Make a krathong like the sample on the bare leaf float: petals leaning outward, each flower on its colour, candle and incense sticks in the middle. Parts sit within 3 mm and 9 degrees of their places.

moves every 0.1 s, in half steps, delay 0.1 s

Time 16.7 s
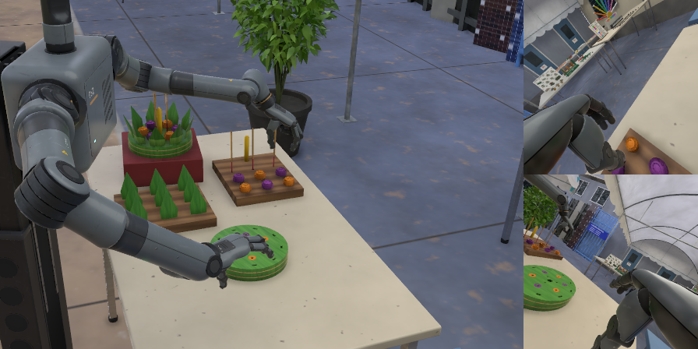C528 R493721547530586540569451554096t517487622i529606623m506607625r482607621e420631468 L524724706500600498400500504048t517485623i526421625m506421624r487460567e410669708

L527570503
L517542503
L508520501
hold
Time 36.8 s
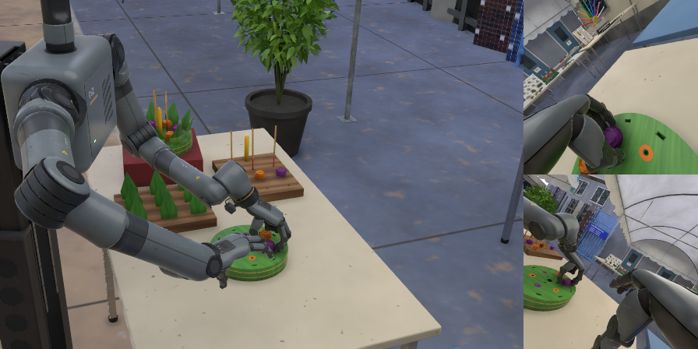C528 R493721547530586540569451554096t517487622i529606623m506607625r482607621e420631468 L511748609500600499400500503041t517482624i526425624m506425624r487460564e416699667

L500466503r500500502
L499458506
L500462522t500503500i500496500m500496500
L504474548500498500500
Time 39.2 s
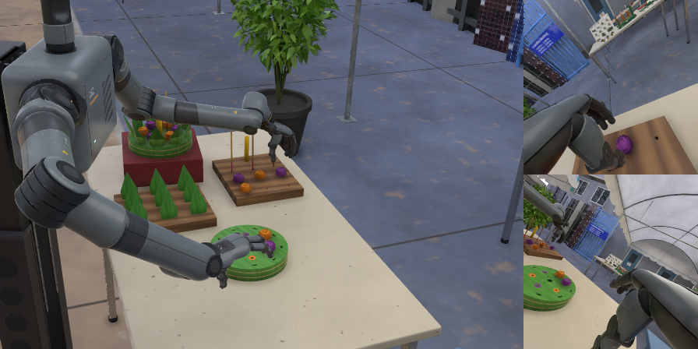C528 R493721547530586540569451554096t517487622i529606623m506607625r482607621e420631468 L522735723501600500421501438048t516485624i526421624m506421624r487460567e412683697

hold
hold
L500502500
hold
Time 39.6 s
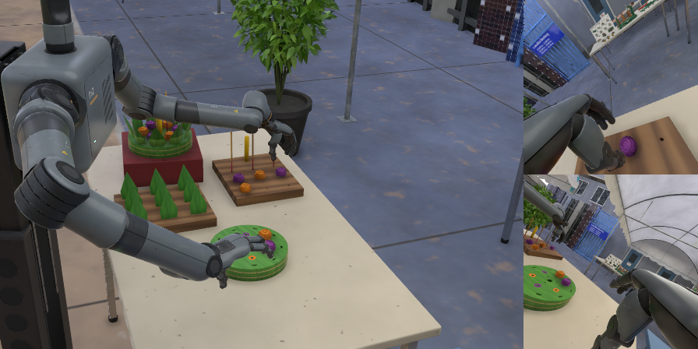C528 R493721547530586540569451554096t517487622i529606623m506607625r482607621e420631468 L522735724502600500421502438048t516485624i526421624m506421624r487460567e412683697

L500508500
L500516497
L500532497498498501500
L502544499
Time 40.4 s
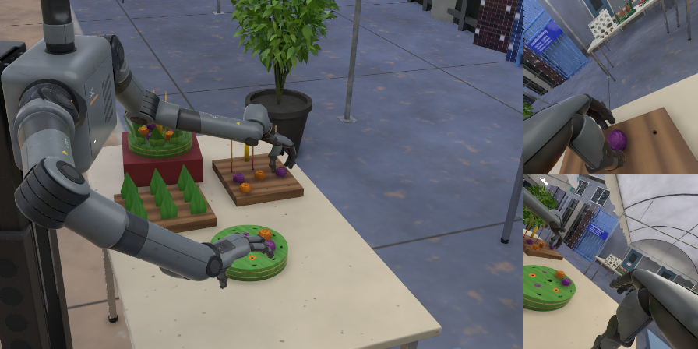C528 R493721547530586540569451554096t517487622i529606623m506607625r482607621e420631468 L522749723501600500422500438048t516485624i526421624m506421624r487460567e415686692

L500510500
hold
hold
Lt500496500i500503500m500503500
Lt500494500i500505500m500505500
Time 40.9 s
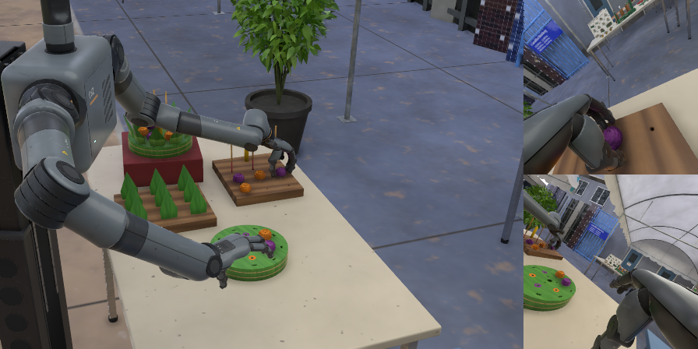C528 R493721547530586540569451554096t517487622i529606623m506607625r482607621e420631468 L522750723501600500422501438048t516485624i526421624m506421624r487460567e415686692

hold
Lt500496500i500504500m500505500
Lt500496500i500504500m500505500
Lt500496500i500504500m500505500
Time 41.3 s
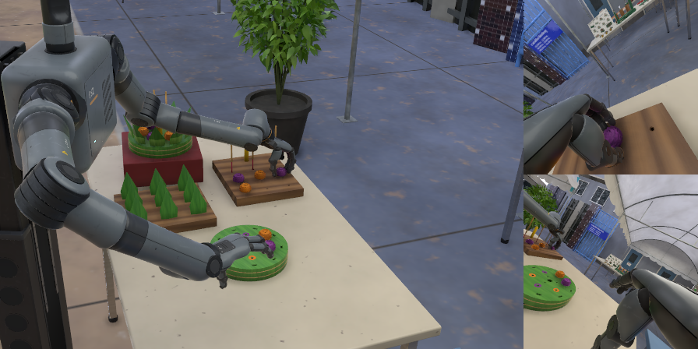C528 R493721547530586540569451554096t517487622i529606623m506607625r482607621e420631468 L522750723501600500422501438036t517479624i526427624m506427624r487460567e415686692

Lt500496500i500504500m500505500
Lt500496500i500504500m500505500
Lt500501500i500504500m500499500
Lt500498499i500501500m500501499
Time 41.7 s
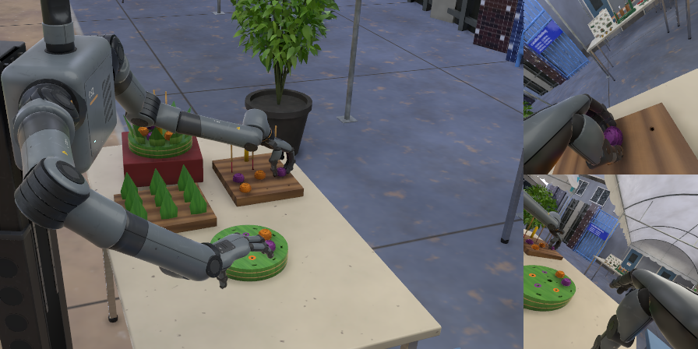C528 R493721547530586540569451554096t517487622i529606623m506607625r482607621e420631468 L522750723501600500422501438030t517477624i526431625m506431625r487460567e415686692

Lt501492498i500502499m500504498r500500499
Lt501489498i500503499m500506499r500500497
Lm500505499
Lr500500497
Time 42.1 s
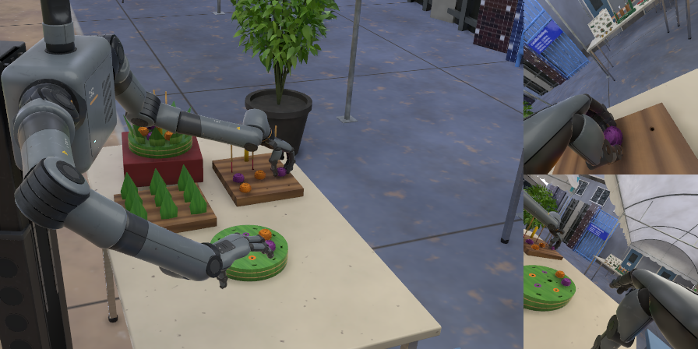C528 R493721547530586540569451554096t517487622i529606623m506607625r482607621e420631468 L522750723501600500422501438028t517476623i526431624m506431625r487460565e415686692

Lr500500497
Lr500500497
Lr500500497
L500498500
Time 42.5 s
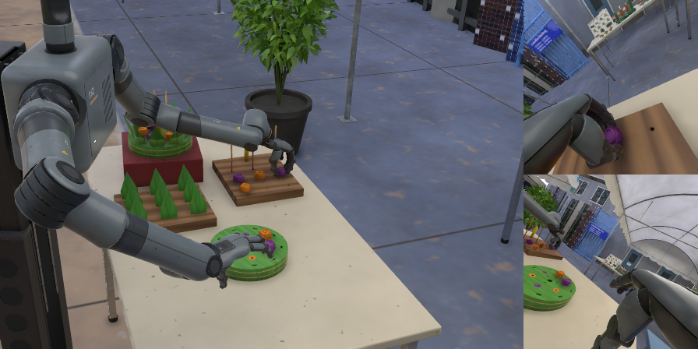C528 R493721547530586540569451554096t517487622i529606623m506607625r482607621e420631468 L522750723501600500422501438028t517475623i526431624m506431625r487460561e415686692

L500488500r500500497
L500474500
L500460500
L499452496i500504499r500499499
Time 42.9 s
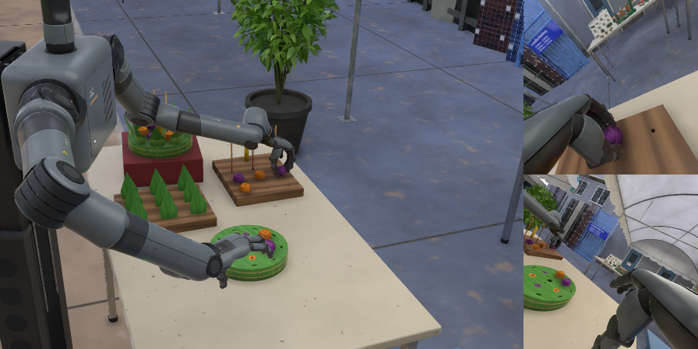C528 R493721547530586540569451554096t517487622i529606623m506607625r482607621e420631468 L522747723501600500422501438028t517475623i526431624m506431625r487460558e414686693

L495458482
L491470462
L483478434r500499499e473508497
L475482408
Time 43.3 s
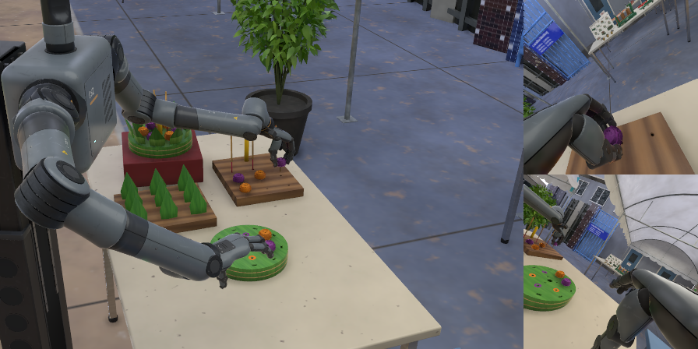C528 R493721547530586540569451554096t517487622i529606623m506607625r482607621e420631468 L521739717501600500422501437028t517475623i526431624m506431625r487459557e410686694

L468486391t500490498i500505499m500506498r500499499
L468488384t500488498
L468490381498500501500t501488497i500506499m500507498
L468492381e482520471
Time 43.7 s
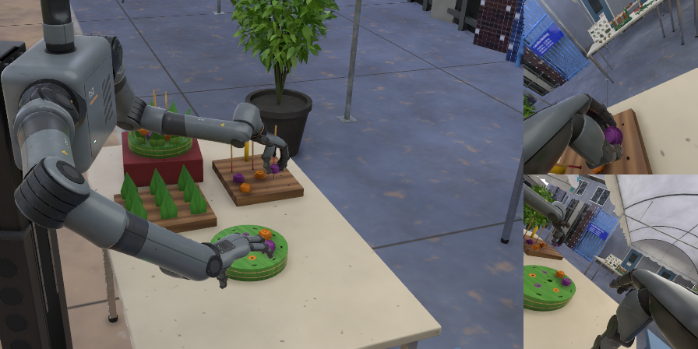C528 R493721547530586540569451554096t517487622i529606623m506607625r482607621e420631468 L514736694502600500422501438028t516475623i526431624m506431625r486458556e403691688

L468494381
L468496381498502501500
L468496381
L467498379497500500500e497522461
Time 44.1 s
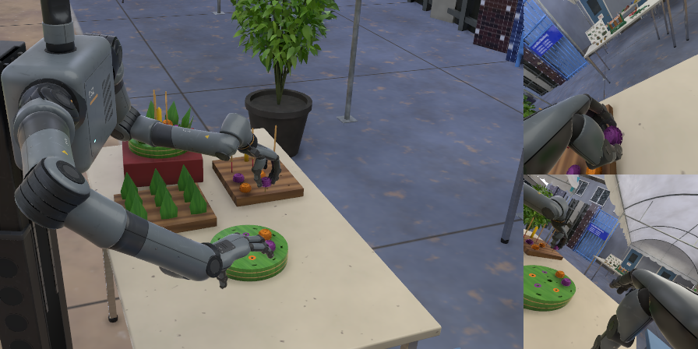C528 R493721547530586540569451554096t517487622i529606623m506607625r482607621e420631468 L507734668501600499422501438027t517475623i526431624m506431625r486458556e400696680

L466500382e500520458
L468500384498500501500e504518453
L469502390e506516452
L473508399e507514454
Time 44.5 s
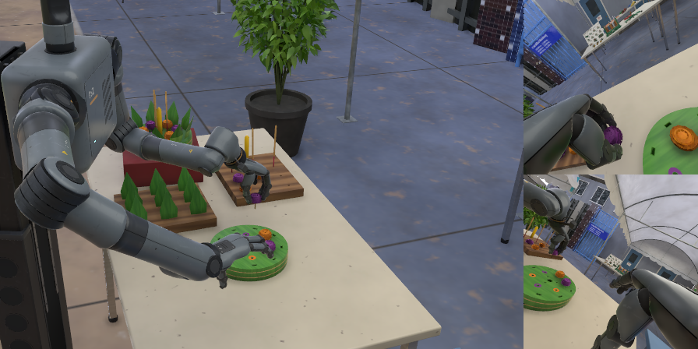C528 R493721547530586540569451554096t517487622i529606623m506607625r482607621e420631468 L499734643502600498422500438027t517475623i526431624m506431625r486458556e401700671

L479514424498500501500e505512465
L487520450
L494526477
L498528494
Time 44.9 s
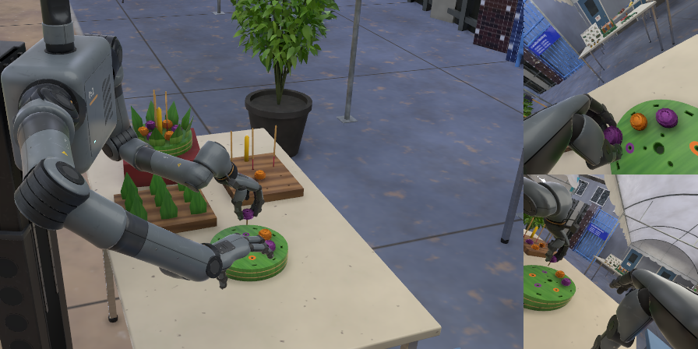C528 R493721547530586540569451554096t517487622i529606623m506607625r482607621e420631468 L495738628501600498422500437027t517475623i526431624m506431625r486458556e401702665

L498518501
hold
hold
hold
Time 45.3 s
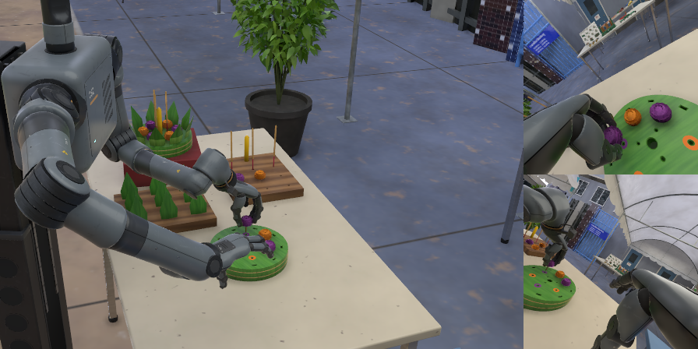C528 R493721547530586540569451554096t517487622i529606623m506607625r482607621e420631468 L495741628501600497422499438027t517475623i526431624m506431625r486458556e401702665

L500500500
L502504499
L502508499500502503500
L502510499
L500510500501500502500
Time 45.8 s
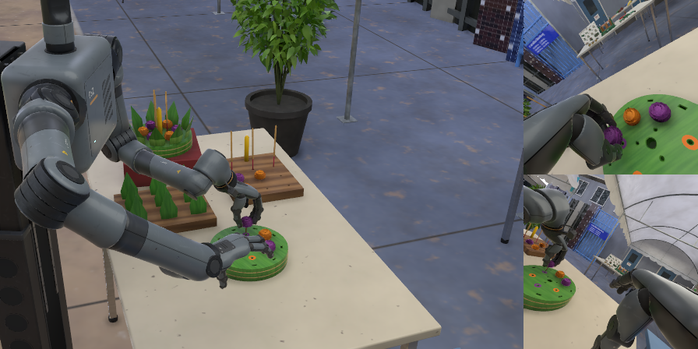C528 R493721547530586540569451554096t517487622i529606623m506607625r482607621e420631468 L495742628500600497421498438027t517475623i526431624m506431625r486458556e401702665

L500510500
L500510500
L500508500
L500510500
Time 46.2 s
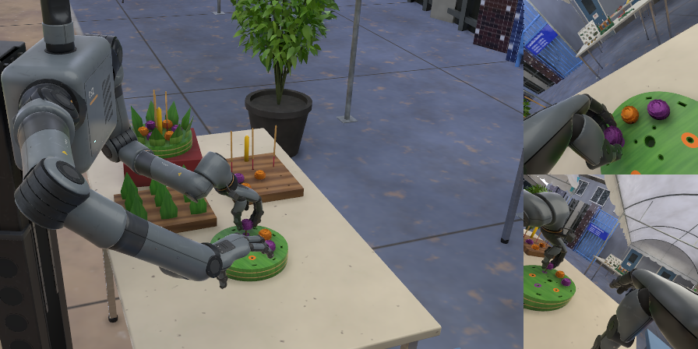C528 R493721547530586540569451554096t517487622i529606623m506607625r482607621e420631468 L495744628500600498422498438027t517475623i526431624m506431625r486458556e401702664

L499510498
L499510498
L500510500
L500510500
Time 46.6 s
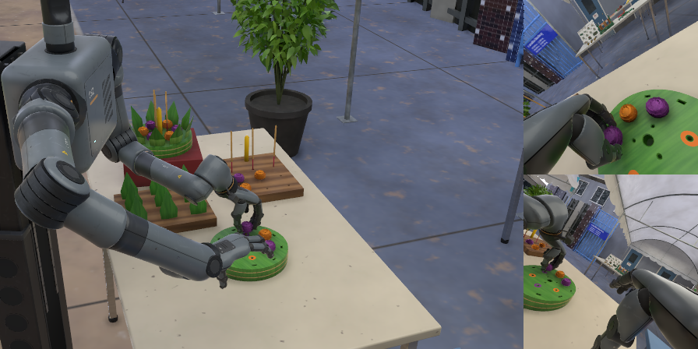C528 R493721547530586540569451554096t517487622i529606623m506607625r482607621e420631468 L495746628500600498422498438027t517475623i526431624m506431625r486458556e401702664

L500510500
L500510500
hold
hold
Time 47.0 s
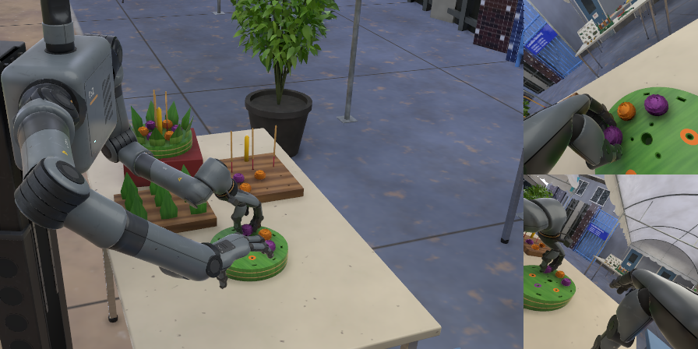C528 R493721547530586540569451554096t517487622i529606623m506607625r482607621e420631468 L495748628500600498422498438027t517475623i526431624m506431625r486458556e401702664

hold
Lt500494499i500503499m500504499
Lt500501500i500501500m500501500
Li500499500m500499500
Lt500501500i500498500m500498500
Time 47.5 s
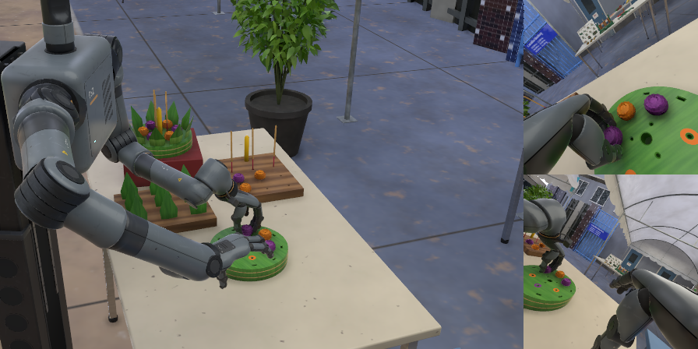C528 R493721547530586540569451554096t517487622i529606623m506607625r482607621e420631468 L495748628500600498422498438029t516477623i526431624m506431625r486458556e401702664

Lt500501500i500497500m500497500
Lt500502500i500497500m500497500
Lt500505500i500496500m500495500r500501504
Lr500502506
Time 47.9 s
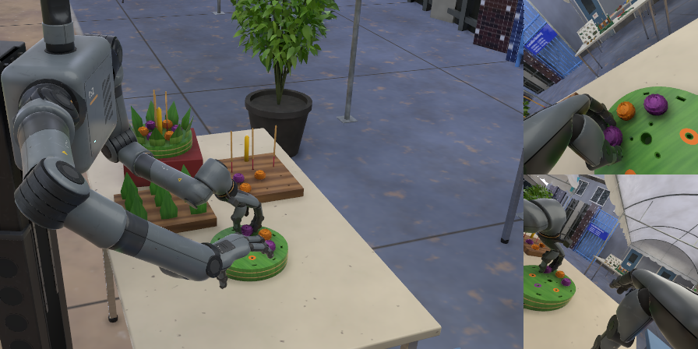C528 R493721547530586540569451554096t517487622i529606623m506607625r482607621e420631468 L495748628500600498422498438033t516478623i526428624m506428625r486458556e401702664

Lr500502507
Li500499500r500501506
L498492501r500500504
L498478501
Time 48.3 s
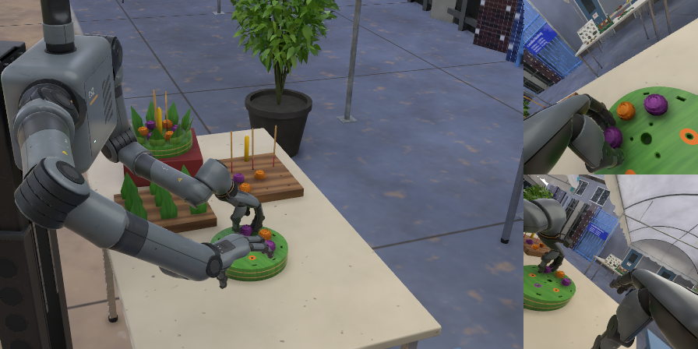C528 R493721547530586540569451554096t517487622i529606623m506607625r482607621e420631468 L495748628500600498422498438041t516482623i526425624m506424625r487460565e401702664

L500466503r500500501
L501458509r500500501
L499460530500506500500t501503500i500496500m500497500e495492528
L496470561500516500500e481484557
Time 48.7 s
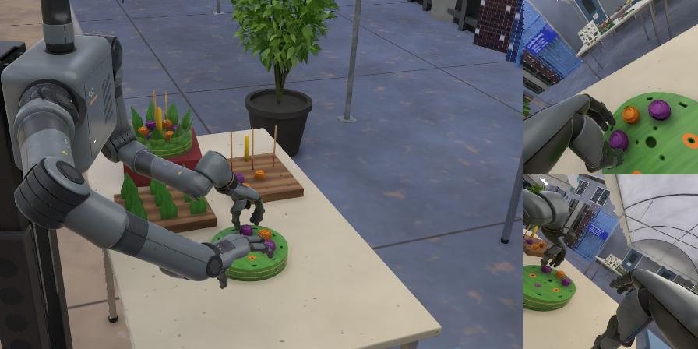C528 R493721547530586540569451554096t517487622i529606623m506607625r482607621e420631468 L495740629500600498421498438041t516482623i526425624m506424625r487460566e400701667

L495484591500530500500e464470581
L494490614500544500500e451452605
L494492624500554500500e446432615
L494494628500558497500e449414616
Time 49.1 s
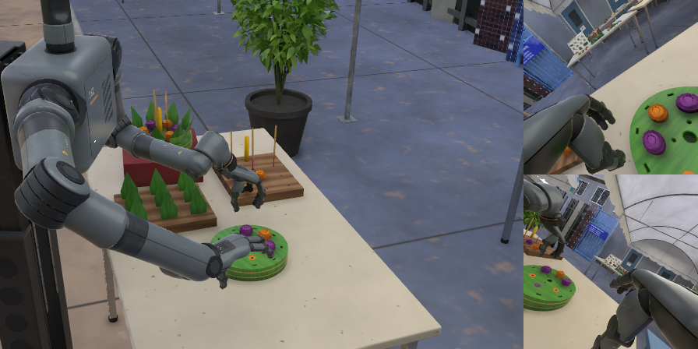C528 R493721547530586540569451554096t517487622i529606623m506607625r482607621e420631468 L494737650499600498408498461047t517485623i526421624m506421625r487460567e391691688

L494496628500558497500
L492496628499558498500
L494496621499552498500
L495498608500540497500
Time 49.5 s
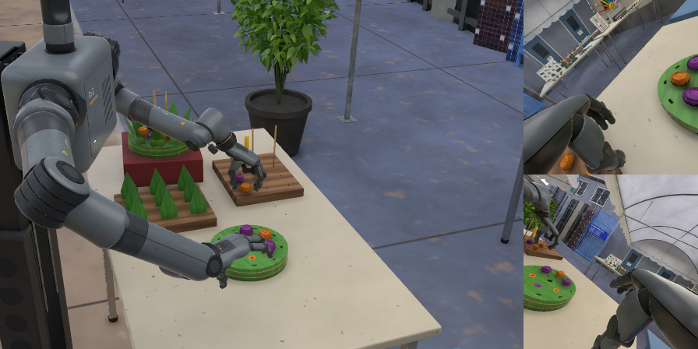C528 R493721547530586540569451554096t517487622i529606623m506607625r482607621e420631468 L493736677499600499400500504047t517485623i526421624m506421625r487460567e385668709

L496498586502524499500
L497498558500512500500
L500498532
L499500513
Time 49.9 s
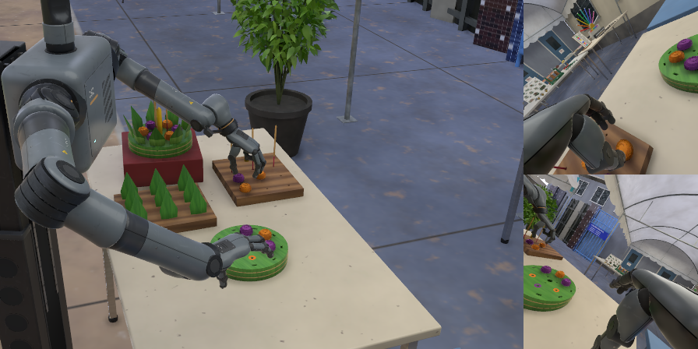C528 R493721547530586540569451554096t517487622i529606623m506607625r482607621e420631468 L493736693501600499402501521047t517485623i526421624m506421625r487460567e387654716

hold
hold
hold
hold
L499508498
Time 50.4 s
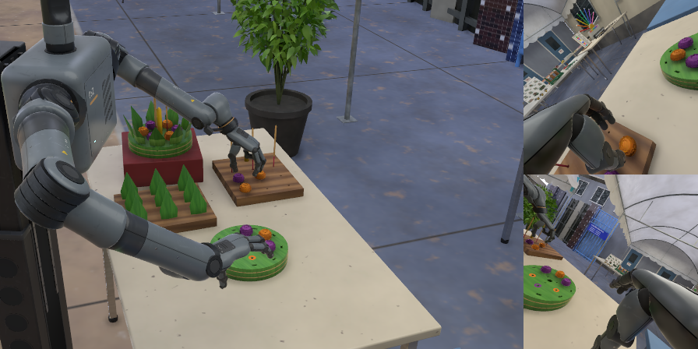C528 R493721547530586540569451554096t517487622i529606623m506607625r482607621e420631468 L493736694500600499402500520047t517485623i526421624m506421625r487460567e387654716

L500518497
L502534499
L502544499502500499500
L499552498
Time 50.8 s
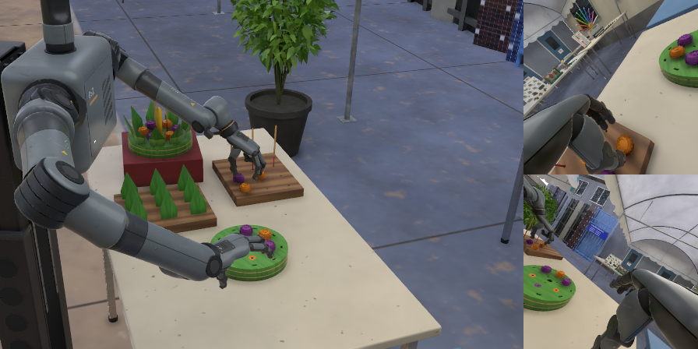C528 R493721547530586540569451554096t517487622i529606623m506607625r482607621e420631468 L493741694500600500402500520047t517485623i526421624m506421625r487460567e388659714

L499550498
L500536500
L500522500
hold
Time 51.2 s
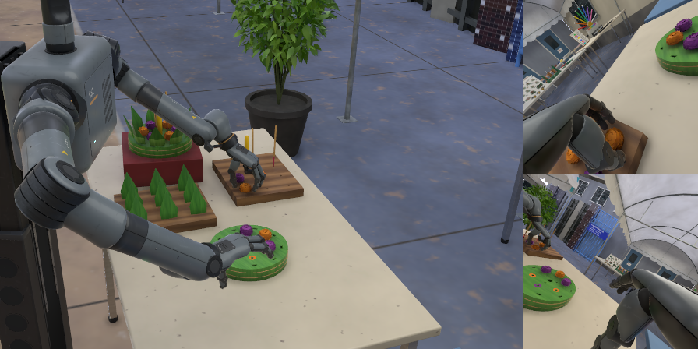C528 R493721547530586540569451554096t517487622i529606623m506607625r482607621e420631468 L493750694501600500402501520047t517485623i526421624m506421625r487460567e389665711

L498504501
L500500500
Lt500496500i500503500m500503500
Lt500494500i500505500m500505500
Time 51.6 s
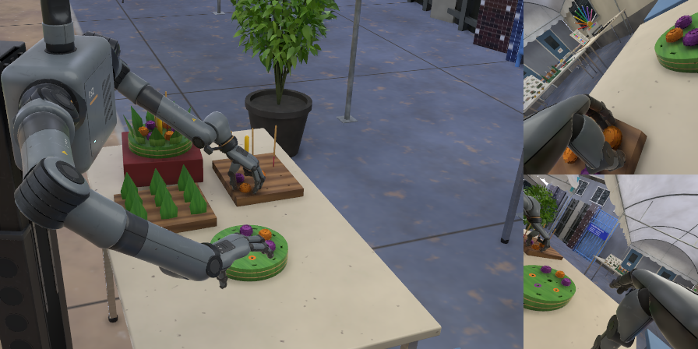C528 R493721547530586540569451554096t517487622i529606623m506607625r482607621e420631468 L493751694501600500402501520047t517485623i526421624m506421625r487460567e389665711

Lm500505500
Lt500496500i500505500m500505500
Lt500497500i500505500m500506500
Lt500497500m500506500
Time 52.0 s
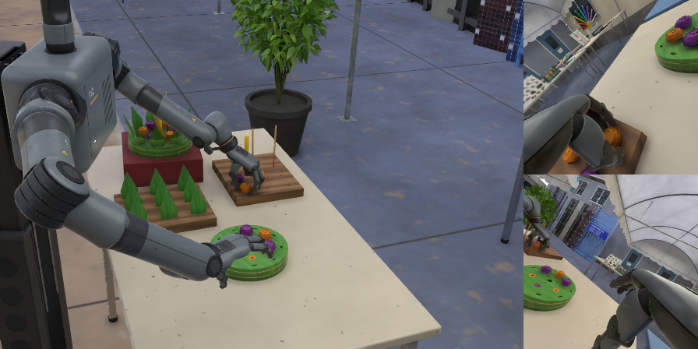C528 R493721547530586540569451554096t517487622i529606623m506607625r482607621e420631468 L493751694501600500402501520035t517479623i526427624m506427625r487460567e389665711

Lt499497500i500504500m500506500
Lt499501500i500504500m500501499
Li500504500m500500499
Lt500501500i500505500
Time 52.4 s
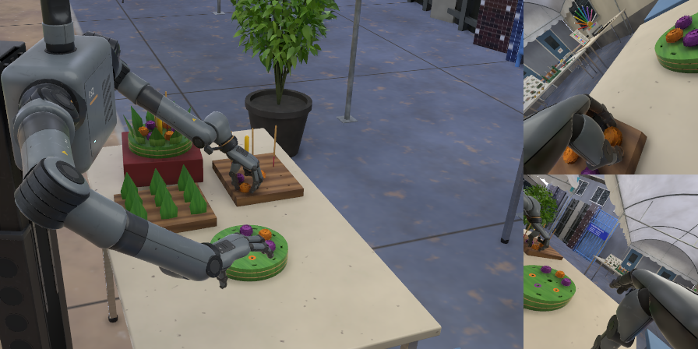C528 R493721547530586540569451554096t517487622i529606623m506607625r482607621e420631468 L493751694501600500402501520031t517479624i525432625m506431625r487460567e389665711

Lt501494499i500500499m500503499
Lt501490498i500502499m500506499r500500497
Lt501493499i500501499m500504499
Lt500493499i500503499m500504499r500500497
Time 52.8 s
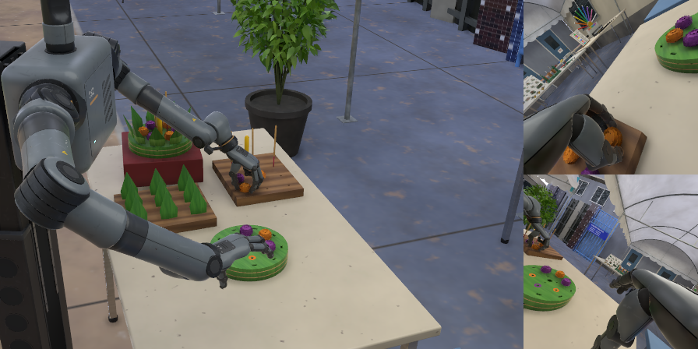C528 R493721547530586540569451554096t517487622i529606623m506607625r482607621e420631468 L493751694501600500402501520029t517477623i525432624m506432624r487460565e389665711

Lt500492499i500504500m500505499r500500497
Lr500500497
Lt500491498i500504499r500500497
L500498500m500506498r500500497
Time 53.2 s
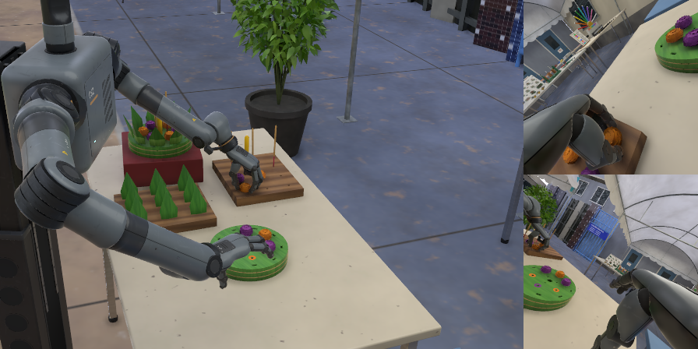C528 R493721547530586540569451554096t517487622i529606623m506607625r482607621e420631468 L493751694501600500402501520028t517477623i525433625m506432625r487460562e389665711

L500486500i500504499
L500472500r500499497
L500456500
L501446494t501490498
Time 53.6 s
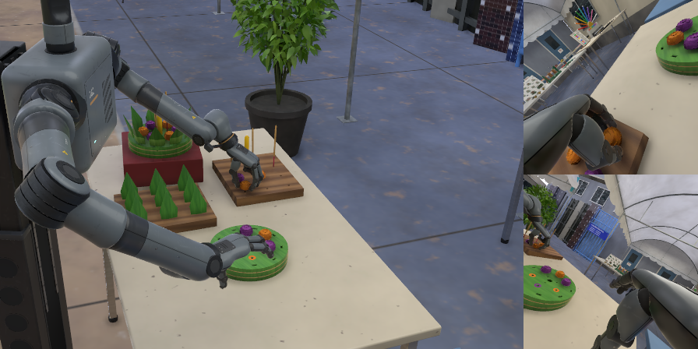C528 R493721547530586540569451554096t517487622i529606623m506607625r482607621e420631468 L493747694501600500402501520028t516477623i525433624m506432625r487459558e388662713

L503448473r500499499
L505456448500502500500
L509466415500504500500i500505499m500507498r500499499
L510476388499506498500t501489498
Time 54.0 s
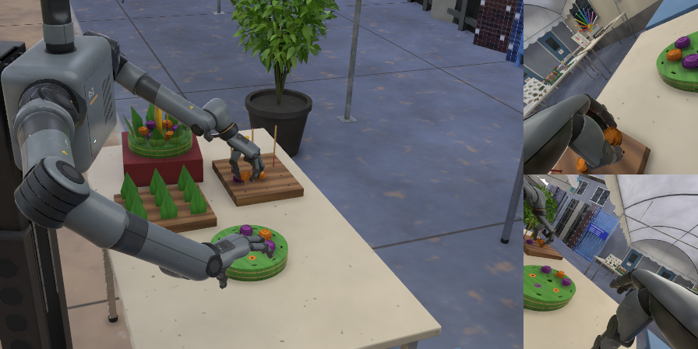C528 R493721547530586540569451554096t517487622i529606623m506607625r482607621e420631468 L494736686501600500402501521028t516477623i525433624m506432625r487458557e388662713

L511482375499508498500t501488498
L510486371497508500500
L510492371497508500500
L510496371499508498500m500507497
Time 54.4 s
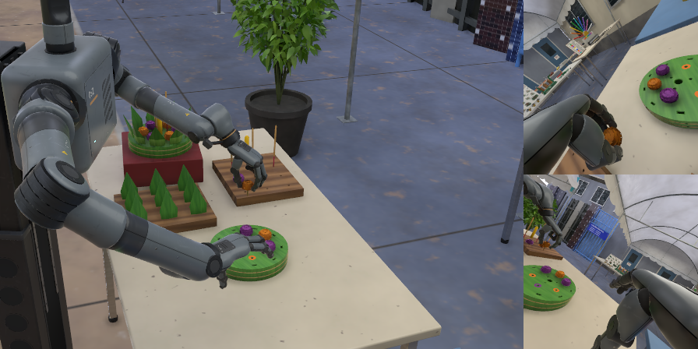C528 R493721547530586540569451554096t517487622i529606623m506607625r482607621e420631468 L496733659501600499403502526028t516477623i525433624m506432625r486457556e393675706

L510498371499508498500
L509500369497510500500e554552448
L508502372497510500500
L509504374499508498500
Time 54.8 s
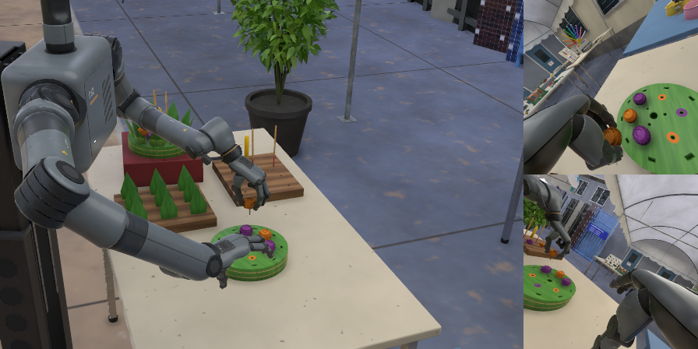C528 R493721547530586540569451554096t517487622i529606623m506607625r482607621e420631468 L497733631502600498405502532028t516477623i525433624m506433624r486457556e404687694

L509508377499506498500
L507510385499506498500
L506516411
L504520439
